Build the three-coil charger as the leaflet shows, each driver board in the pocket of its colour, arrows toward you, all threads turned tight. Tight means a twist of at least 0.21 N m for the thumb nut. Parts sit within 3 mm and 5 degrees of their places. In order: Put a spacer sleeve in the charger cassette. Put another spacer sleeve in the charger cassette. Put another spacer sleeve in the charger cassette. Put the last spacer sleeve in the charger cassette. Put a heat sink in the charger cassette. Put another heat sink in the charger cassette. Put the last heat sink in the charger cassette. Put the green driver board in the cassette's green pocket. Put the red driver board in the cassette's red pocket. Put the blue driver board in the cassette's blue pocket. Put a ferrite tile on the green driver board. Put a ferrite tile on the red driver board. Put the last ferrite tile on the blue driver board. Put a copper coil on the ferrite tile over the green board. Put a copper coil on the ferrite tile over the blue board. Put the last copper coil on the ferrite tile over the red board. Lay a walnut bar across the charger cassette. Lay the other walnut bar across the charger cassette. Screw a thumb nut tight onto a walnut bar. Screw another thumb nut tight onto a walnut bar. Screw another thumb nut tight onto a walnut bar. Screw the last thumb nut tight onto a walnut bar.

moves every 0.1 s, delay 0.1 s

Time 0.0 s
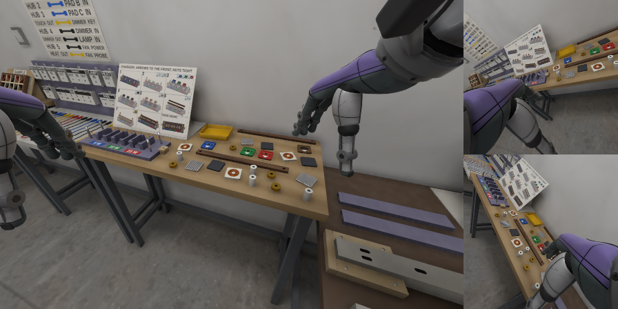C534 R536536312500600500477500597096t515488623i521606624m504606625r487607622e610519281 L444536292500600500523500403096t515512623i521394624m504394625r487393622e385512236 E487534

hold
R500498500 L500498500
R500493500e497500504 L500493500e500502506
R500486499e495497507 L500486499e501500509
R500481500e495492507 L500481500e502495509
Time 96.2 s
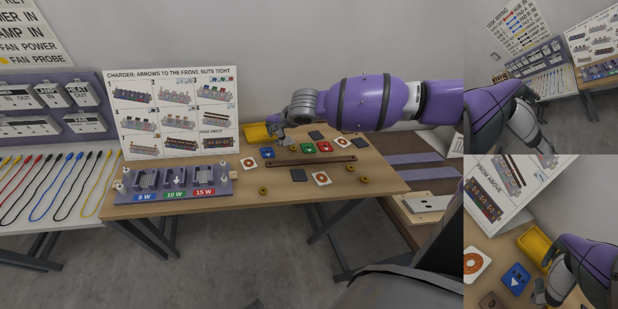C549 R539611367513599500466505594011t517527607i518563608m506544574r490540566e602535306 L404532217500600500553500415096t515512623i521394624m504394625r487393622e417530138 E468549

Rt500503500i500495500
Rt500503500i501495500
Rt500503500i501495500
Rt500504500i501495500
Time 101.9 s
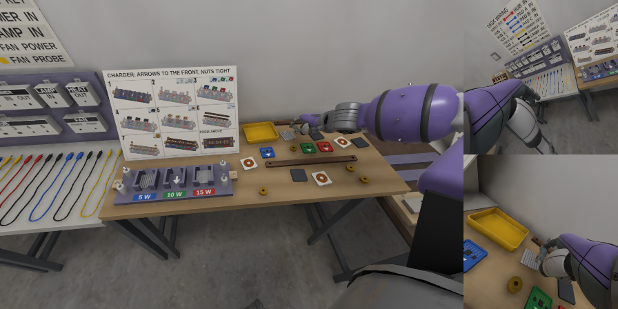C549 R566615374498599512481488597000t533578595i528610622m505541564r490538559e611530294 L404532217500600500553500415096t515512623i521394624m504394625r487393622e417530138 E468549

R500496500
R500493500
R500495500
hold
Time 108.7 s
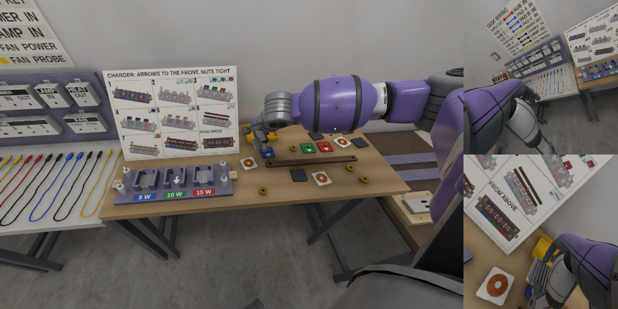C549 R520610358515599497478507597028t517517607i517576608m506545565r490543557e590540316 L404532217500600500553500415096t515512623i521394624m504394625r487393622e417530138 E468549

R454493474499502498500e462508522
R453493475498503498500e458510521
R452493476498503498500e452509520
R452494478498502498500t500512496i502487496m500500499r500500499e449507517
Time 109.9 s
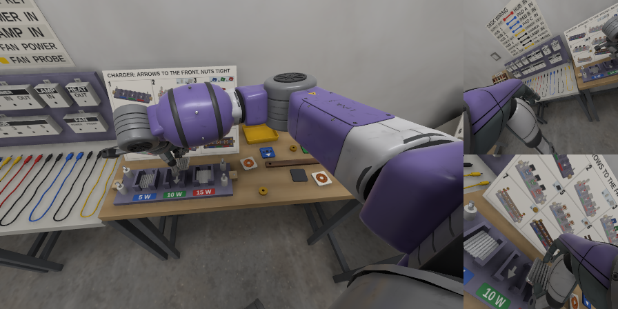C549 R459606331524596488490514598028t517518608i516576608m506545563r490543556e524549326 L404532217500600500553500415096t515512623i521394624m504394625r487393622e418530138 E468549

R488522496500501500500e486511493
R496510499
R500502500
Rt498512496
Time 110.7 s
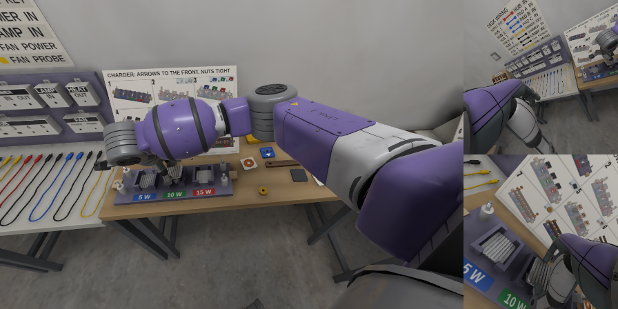C549 R456612330522597488490514598028t515518607i516577608m506545563r490543556e522552324 L404532217500600500553500415096t515512623i521394624m504394625r487393622e417530138 E468549

R502504501
R500504500
R499504500
R499503500
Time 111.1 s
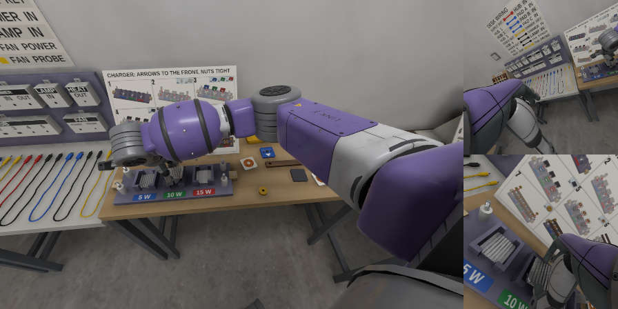C549 R456614330520597488490514598028t515518607i516577608m506545563r490543556e523553324 L404532217500600500553500415096t515512623i521394624m504394625r487393622e417530138 E468549

hold
R499500502
R497500503
R498501502502500502500
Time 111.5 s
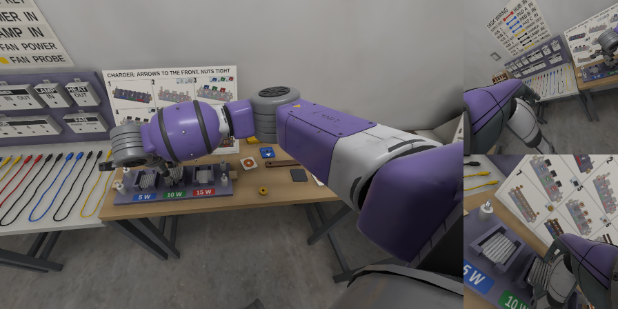C549 R455614331520597488490514598028t515518608i516577608m506545563r490543556e522553324 L404532217500600500553500415096t515512623i521394624m504394625r487393622e417530138 E468549

R500502500505500506500
R502503500507500508500
R502503499507500509500
R502504500505500507500
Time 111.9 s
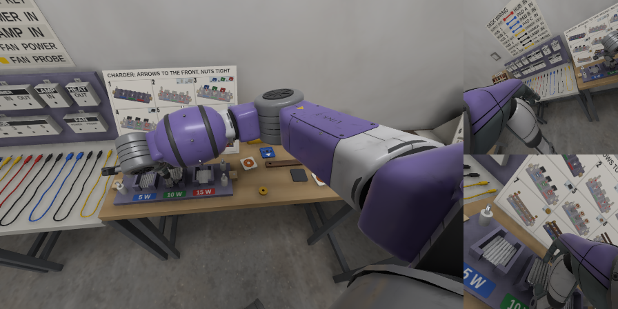C549 R455615331509600497489504599028t515518608i516577608m506545563r490543556e526555325 L404532217500600500553500415096t515512623i521394624m504394625r487393622e417530138 E468549

R501506500
R501506500501500501500
R500505500
R500505500
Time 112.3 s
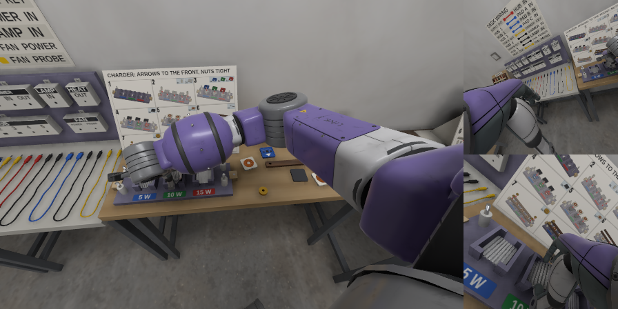C549 R455617331506600500488501599028t515518608i516577608m506545563r490543556e528556324 L404532217500600500553500415096t515512623i521394624m504394625r487393622e417530138 E468549

R500505500
R501505500
R501506500t502511497i502486495
R502508500500500500500
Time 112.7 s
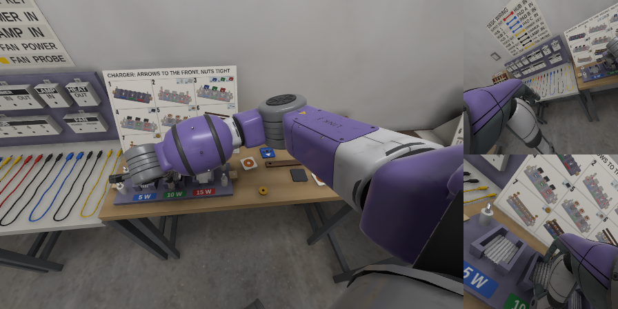C549 R455619331506600500488501599028t515518607i516577608m506545563r490543556e527557324 L404532217500600500553500415096t515512623i521394624m504394625r487393622e417530138 E468549

R502509500
R502509499500501500500
R501500500500500500500
hold
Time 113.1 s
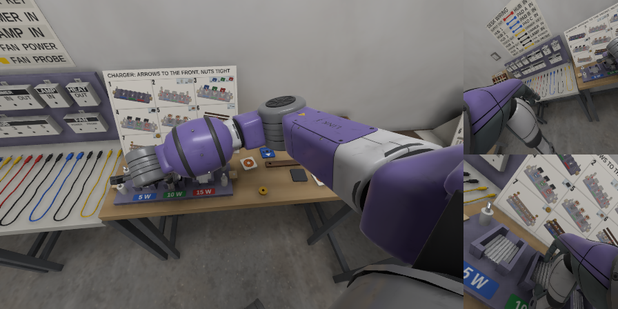C549 R455619331505600501488500599029t516517608i516576608m506545563r490543556e528558324 L404532217500600500553500415096t515512623i521394624m504394625r487393622e417530138 E468549

hold
hold
hold
hold
R501500500500501500500
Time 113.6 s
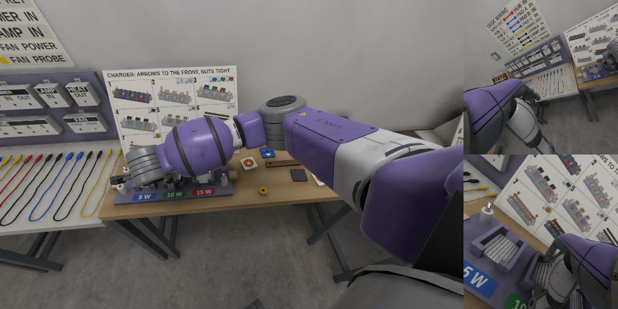C549 R455619331505600501488500599029t516517608i516576608m506545563r490543556e528558324 L404532217500600500553500415096t515512623i521394624m504394625r487393622e417530138 E468549

R502501499
R502502499499501500500
R501503499t500513496i502488496
R500504499
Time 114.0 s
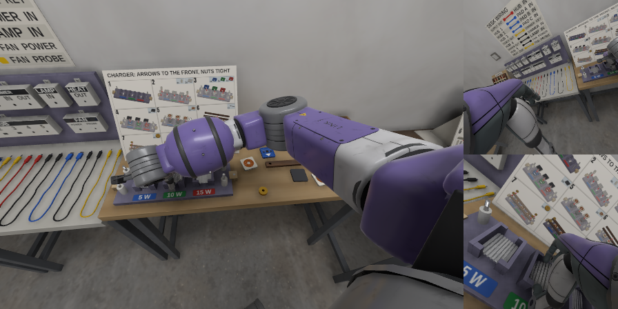C549 R455619330505600500490501599029t517517608i516576608m506545563r490543556e528558324 L404532217500600500553500415096t515512623i521394624m504394625r487393622e417530138 E468549

R500506500500500500500
R500507500
R501507500500500500500
R502507500
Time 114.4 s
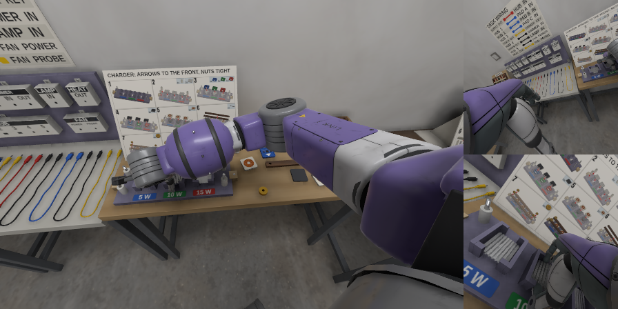C549 R455621330505600500490500599028t517517607i517576608m506545563r490543556e528559324 L404532217500600500553500415096t515512623i521394624m504394625r487393622e417530138 E468549

hold
hold
Rt498510497i501489496
R501501500t499504499i500495499
Rt500499500i500501500
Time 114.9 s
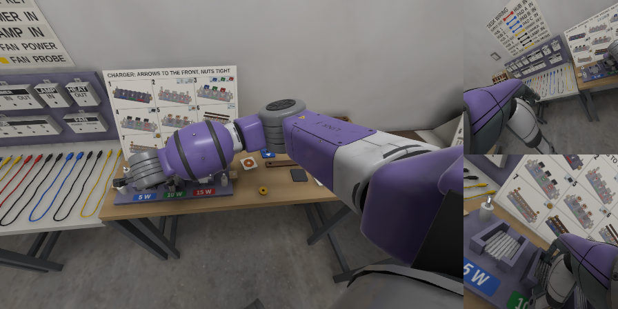C549 R455622330505600500489500599028t517517607i516576608m506545563r490543556e528559323 L404532217500600500553500415096t515512623i521394624m504394625r487393622e418530138 E468549

hold
Rt500498501i500502500
Rt500497502i500503502
Rt499496503i499503503
R501499500
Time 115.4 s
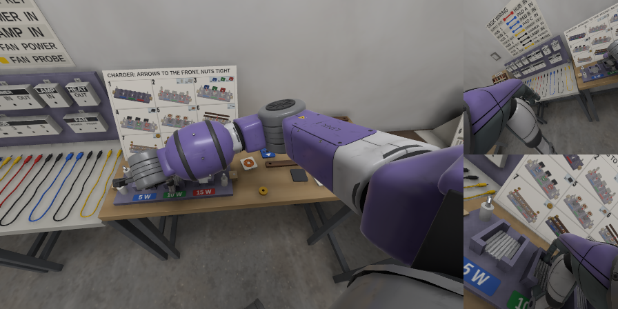C549 R455622330505600500489500599033t517514609i516580610m506545563r490543556e528559323 L404532217500600500553500415096t515512623i521394624m504394625r487393622e418530138 E468549

R501491500
R502481501
R504473501m500499502r500499502
R508471503t500501499m500499506r500499505e509484508
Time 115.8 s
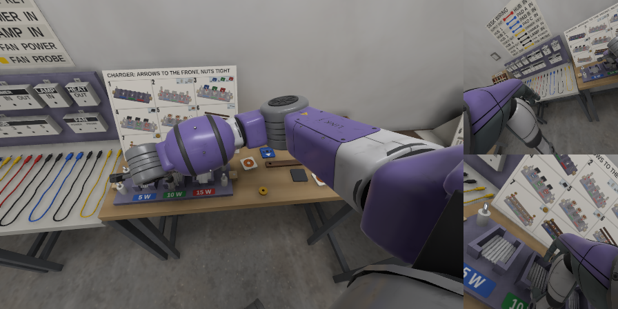C549 R456614330505600500490500599035t516512611i516580611m506545564r490542556e529556325 L404532217500600500553500415096t515512623i521394624m504394625r487393622e417530138 E468549

R523475508t499501499m500498507r500497506e524483510
R540483513500501500500m500499507r500498506e541487509
R548492515500501501500m500500505r500499505e550491505
R549500516e552493501
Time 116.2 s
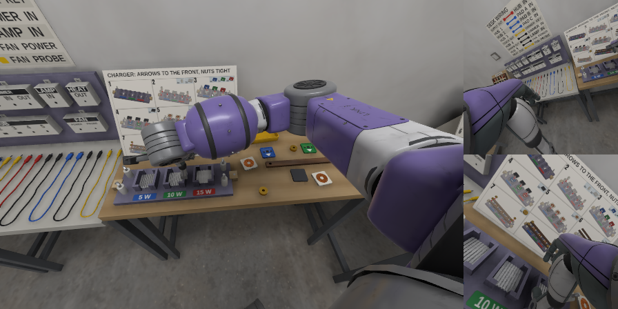C549 R471606335504600500490500600034t515513610i516580611m506543572r490540564e545550328 L404532217500600500553500415096t515512623i521394624m504394625r487393622e417530138 E468549

R550505516m500501502e553494496
R550506516500501500500r500500501e553492493
R551506516
R550507516
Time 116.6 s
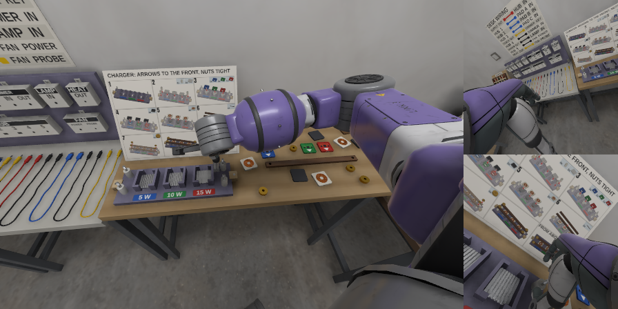C549 R494609343503600500491500600034t515513610i516580611m506544574r490540566e569547325 L404532217500600500553500415096t515512623i521394624m504394625r487393622e417530138 E468549

R549506516500501501500
R549506516
R549506516
R551506517
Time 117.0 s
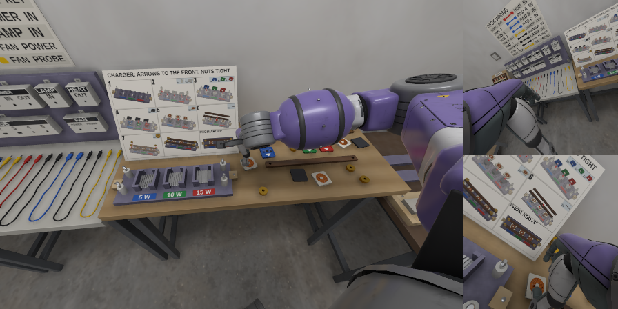C549 R516611350502600500492500600034t515513610i516580611m506544574r490540566e589543316 L404532217500600500553500415096t515512623i521394624m504394625r487393622e417530138 E468549

R550506516500501501500
R551506516
R551506516
R551506516500501500500
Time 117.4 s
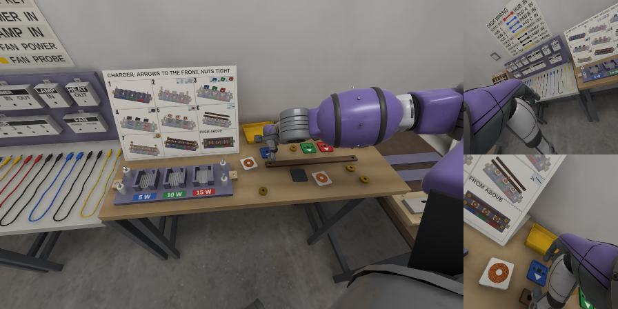C549 R538614357502600500493500600034t515513610i516580611m506544574r490540566e603536304 L404532217500600500553500415096t515512623i521394624m504394625r487393622e417530138 E468549

R550506516500501501500
R551506517
R551506516
R549506515500501501500
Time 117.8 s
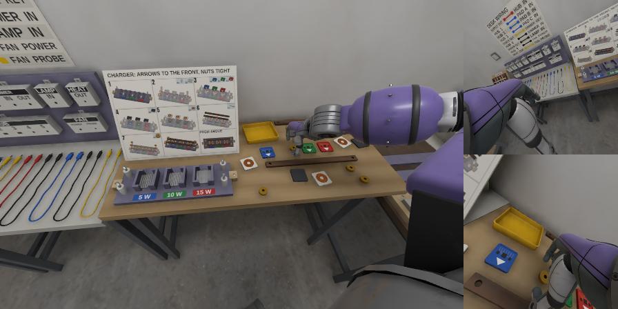C549 R560617364501600500493500600034t515513610i516580611m506544574r490540566e610531296 L404532217500600500553500415096t515512623i521394624m504394625r487393622e417530138 E468549

R543505514
R535504512500501500500e504499493 Le500499500
R519502506
R506500502
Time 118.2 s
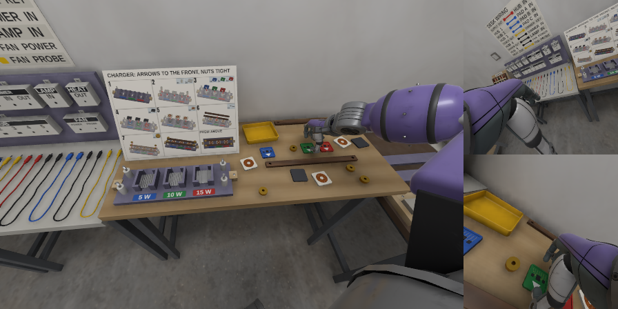C549 R575618369500600500494500600034t515513610i516580611m506544574r490540566e612529293 L404532217500600500553500415096t515512623i521394624m504394625r487393622e417530138 E468549

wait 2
R499500500
hold
R499500500
hold
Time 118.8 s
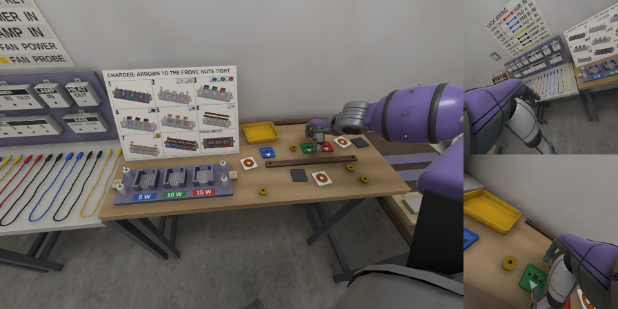C549 R575618369500600500495500600034t515513610i516580611m506544574r490540566e612529293 L404532217500600500553500415096t515512623i521394624m504394625r487393622e418530138 E468549

R499501500
hold
R500500500
hold
R500503500
R500511500
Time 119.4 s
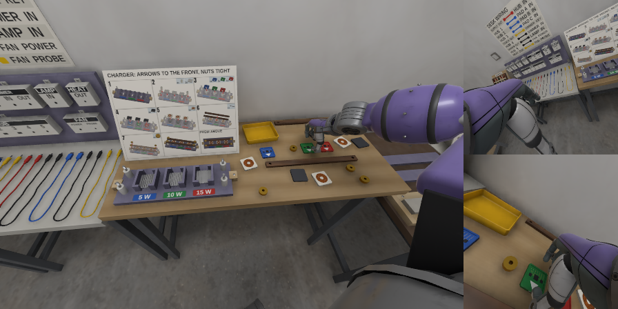C549 R575619369500600500495500600034t515513610i516580611m506544574r490540566e612530293 L404532217500600500553500415096t515512623i521394624m504394625r487393622e418530138 E468549

R500515500
R500513500
R499510500t501504497i501495497
R500507500
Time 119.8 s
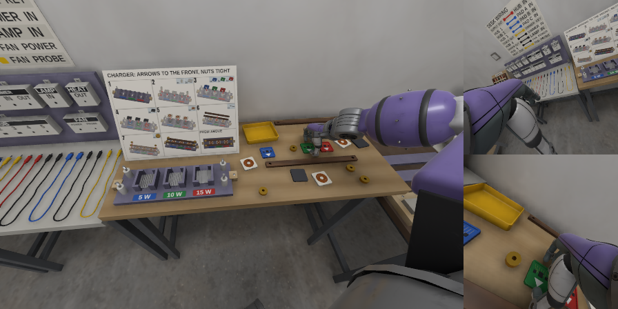C549 R575624369500600500495500600034t515514610i516580611m506544574r490540566e611531295 L404532217500600500553500415096t515512623i521394624m504394625r487393622e418530138 E468549

R500504500t501504498
R500502500t500504499i500496499
Ri500497499
Rt500505499i500495499m500500498r500501498
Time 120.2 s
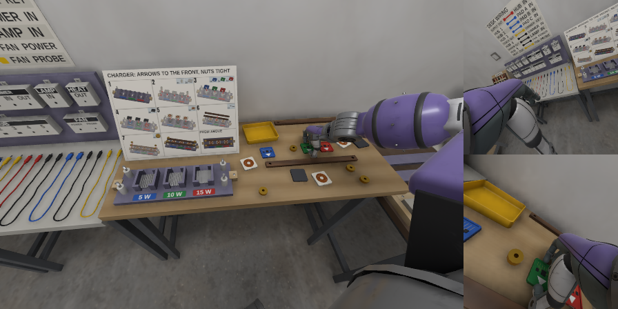C549 R575626369500600500495500600028t516517607i516576608m506544574r490540565e610532296 L404532217500600500553500415096t515512623i521394624m504394625r487393622e418530138 E468549

Rt501506499m500500497r500500497
Rt501507498i501493498m500500497r500500497
Rm500500497r500500497
hold
Rt500508498i502491497m500500497r500501498
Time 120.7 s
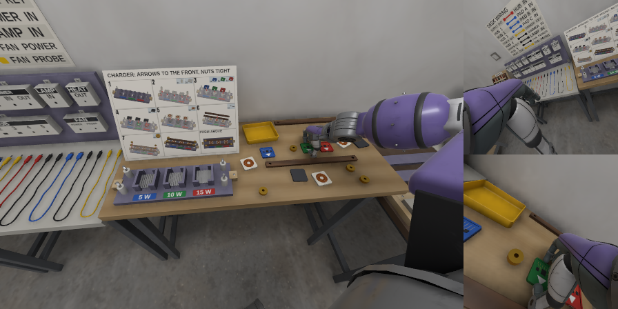C549 R575626369500600500495500600028t517518607i516577608m506544570r490540561e610532296 L404532217500600500553500415096t515512623i521394624m504394625r487393622e418530138 E468549

R498495500
R496483499t500509498i502489497m500500497r500501498
R486475496499499499500
R470475490t500510497i501488496m500500497r500501497
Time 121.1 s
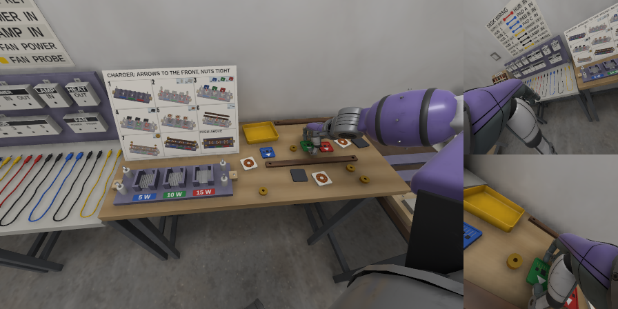C549 R572620368501600499494501600028t517518607i517577608m506544566r490542559e611530294 L404532217500600500553500415096t515512623i521394624m504394625r487393622e417530138 E468549

R458480487499499499500
R454487486498500498500t500512497i501487496m500501498r500501498
R451491485498500498500
R451493485498499499500
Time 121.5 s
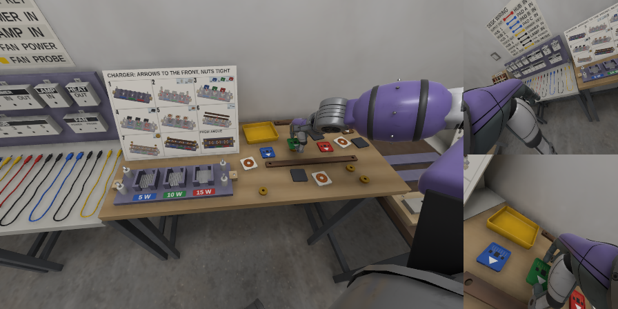C549 R552613362503600497494503600028t517518607i516577608m506545564r490543557e608532298 L404532217500600500553500415096t515512623i521394624m504394625r487393622e418530138 E468549

R453494485498499499500
R453494485
R451494485499499498500e474511527
R451494484498499498500
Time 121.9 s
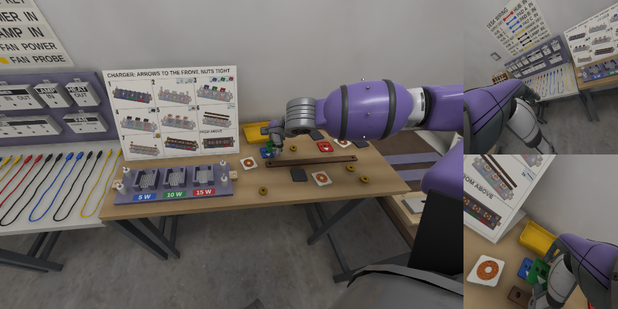C549 R531610355505600495493505600028t517518608i516576608m506545564r490543557e599537309 L404532217500600500553500415096t515512623i521394624m504394625r487393622e417530138 E468549

R452494485
R451495484498500499500
R452495485498499498500
R452494485498499498500
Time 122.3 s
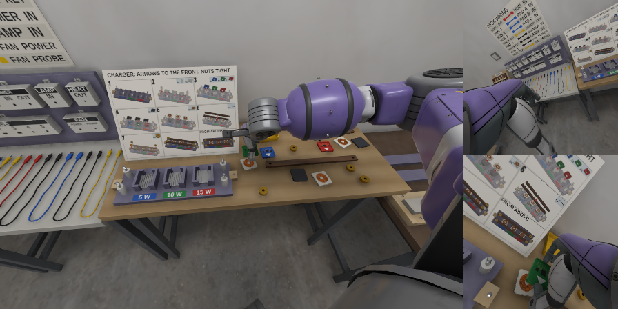C549 R510607348507599493492508599028t517518608i516576608m506545564r490543557e583543320 L404531217500600500553500415096t515512623i521394624m504394625r487393622e417530138 E468549

R451494485e453508520
R452494485499500499500e452504517
R453494485498499498500e450504514
R453495484e450505510
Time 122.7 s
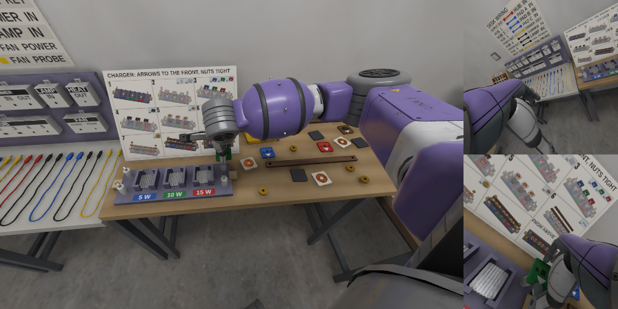C549 R489605341510599491492510599028t517518608i516576608m506545564r490543557e561546328 L404532217500600500553500415096t515512623i521394624m504394625r487393622e418530138 E468549

R452495484499499499500e449505506
R452495485499499499500e449503502
R453500485498500499500e449504498
R454506485498500499500t499512496i502487496m500500499r500500499e450506494
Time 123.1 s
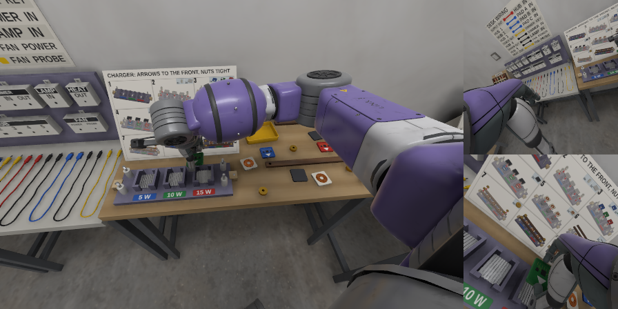C549 R467604334512599488491513599028t517518608i516576608m506545564r490543557e538548329 L404532217500600500553500415096t515512623i521394624m504394625r487393622e418530138 E468549

R462514488499499499500
R474523492
R488522496500500500500
R497511499
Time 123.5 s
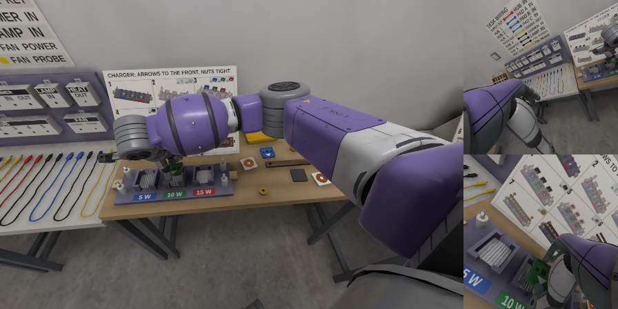C549 R456611330514598487491514599028t516518607i516577608m506545563r490543556e526552325 L404532217500600500553500415096t515512623i521394624m504394625r487393622e418530138 E468549

hold
hold
hold
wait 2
R501499500
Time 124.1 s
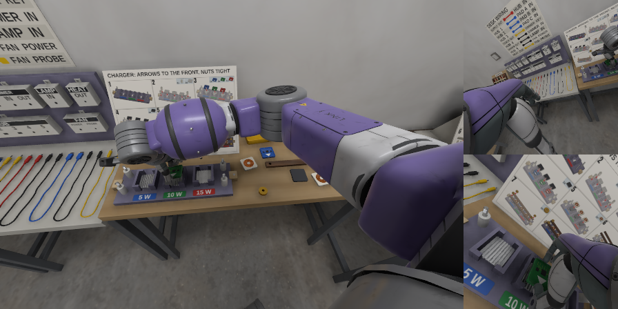C549 R455612330513598487491514599028t516518607i516577608m506545563r490543556e526553325 L404532217500600500553500415096t515512623i521394624m504394625r487393622e418530138 E468549

hold
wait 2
R500501500
R499502500499501499500
R499503499
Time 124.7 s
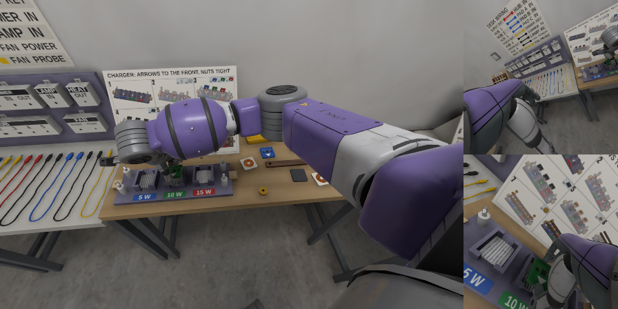C549 R456612330513598487491514599028t516518607i516577608m506545563r490543556e525553325 L404532217500600500553500415096t515512623i521394624m504394625r487393622e418530138 E468549

R499503499
R500504500
R500504500
R500503501
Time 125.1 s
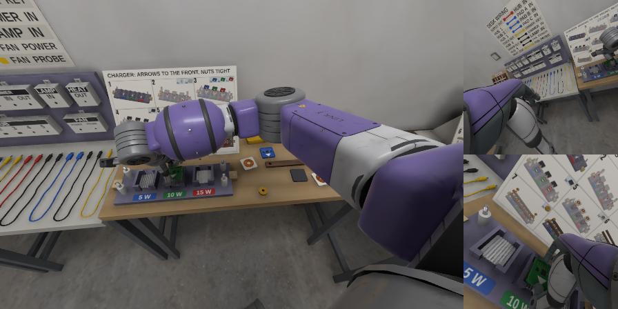C549 R455614330514598486492515599028t516518607i516577608m506545563r490543556e525554325 L404532217500600500553500415096t515512623i521394624m504394625r487393622e418530138 E468549

R499502501
R498501502
R498500502
R498500501502500502500
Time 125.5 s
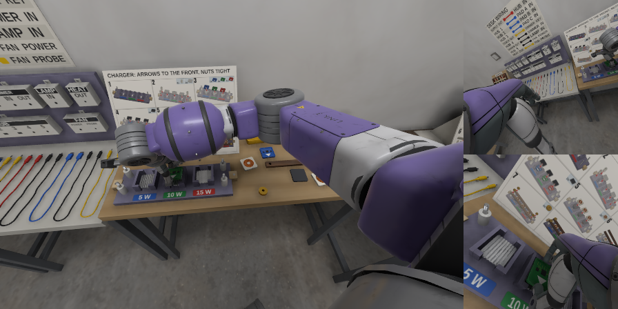C549 R455614330514598486492515599028t516518607i516577608m506545563r490543556e524554324 L404532217500600500553500415096t515512623i521394624m504394625r487393622e418530138 E468549

R500501500505500505500
R501503500506500508500
R501504499507500509500
R501504499506500507500e509502501
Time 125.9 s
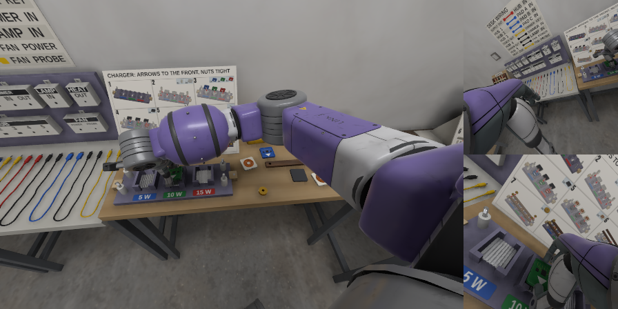C549 R454615331505600493491507599028t515518608i516577608m506545563r490543556e528556325 L404532217500600500553500415096t515512623i521394624m504394625r487393622e418530138 E468549

R501505500503500504500e504501501
R500505500
R500505500
R501505500
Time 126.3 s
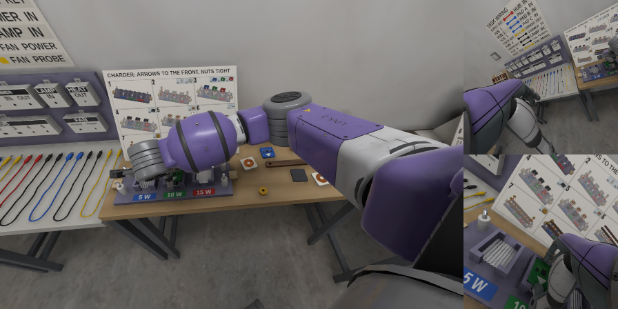C549 R455617330500600498491502600028t516518608i516577608m506545563r490543556e530556325 L404532217500600500553500415096t515512623i521394624m504394625r487393622e418530138 E468549

R501506500501500501500
R500505500
R500505500
R500504500
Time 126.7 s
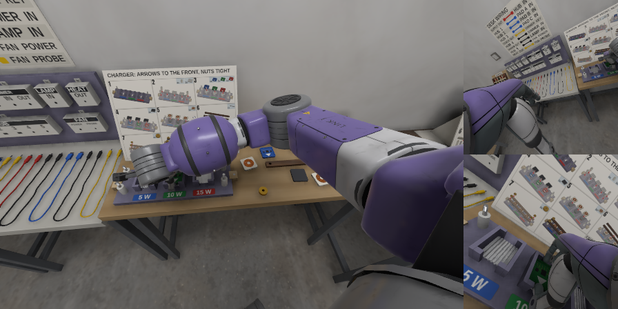C549 R455619330499600499491501600028t516518608i516577608m506545563r490543556e530558324 L404532217500600500553500415096t515512623i521394624m504394625r487393622e418530138 E468549

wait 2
Rt500506498i501493498
R500501500t500500501i500499500
Rt500499500i500501500
Rt500498500i500502500
Rt499497501i499503502
Rt499497502i499503503
R500498500t499497502m500500501
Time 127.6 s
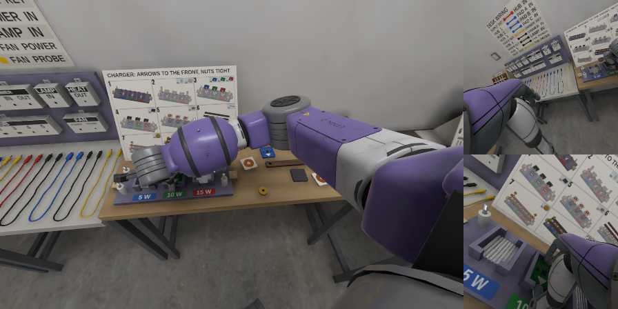C549 R455620330499600499491501600032t515515608i515579609m506545563r490543556e530558324 L404532217500600500553500415096t515512623i521394624m504394625r487393622e418530138 E468549

R500489500m500499505r500498505
R502480500t500499500m500498507r500499505
R511473503m500499507r500500506
R522470506m500500506r500499505e522481509
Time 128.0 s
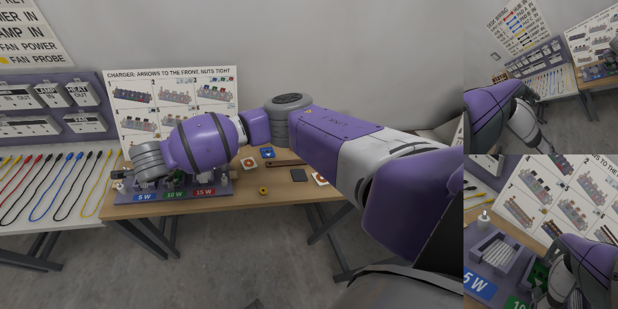C549 R456614330499600499491501600034t515513610i515581611m506543569r490541560e533555326 L404532217500600500553500415096t515512623i521394624m504394625r487393622e418530138 E468549

R535478511r500499505e535483509
R546490514r500499503e546489505
R551498515500501500500m500500501e553493501
R551502515e552493496
